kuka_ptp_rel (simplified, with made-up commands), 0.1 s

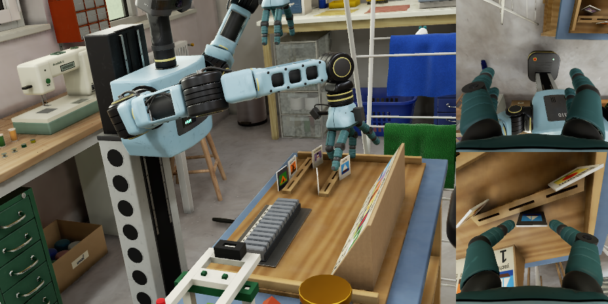R joints 108 19 -104 64 -79 87 152, 601 -126 60, 13 -5 -99, 32 95 0, 52, tips 19 -34 131, 19 34 131, -19 92 115, -19 -92 115. L joints 160 37 -114 94 -35 109 -36, 341 163 310, 0 0 -100, 0 -100 0, 112, tips 19 66 131, 19 -66 131, -19 -66 131, -19 66 131. Torso joints 524. Base. Camera 891 -1329 560, -43 84 -35, 90 41 -12

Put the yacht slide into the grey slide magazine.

R: GRIP(43.6)
R: SET_thumb({thumb_x 0.0, thumb_y 5.8, thumb_z 0.0})
R: SET_index({index_x 0.0, index_y -6.2, index_z -0.5})
